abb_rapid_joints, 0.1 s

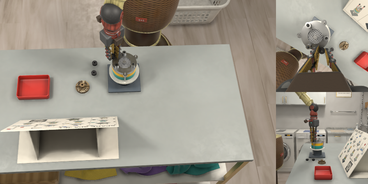R joints 9 9 33 94 0 44 -59, 559 -87 166, 0 0 -100, 76 -65 0, 22. Torso joints 260. Base. Camera 1419 79 1522, -46 -2 -89, -14 99 5
MoveAbsJ [9.4,8.8,32.6,94.4,0.0,43.9,-58.6], vmax, fine, tool0;
g_MoveTo 21.8;
Set_torso [260.4];
Set_base [0.0,0.0,0.0];

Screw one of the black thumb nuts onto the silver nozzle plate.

MoveAbsJ [9.4,9.0,32.5,94.1,0.0,44.2,-33.0], vmax, fine, tool0;
g_MoveTo 12.3;
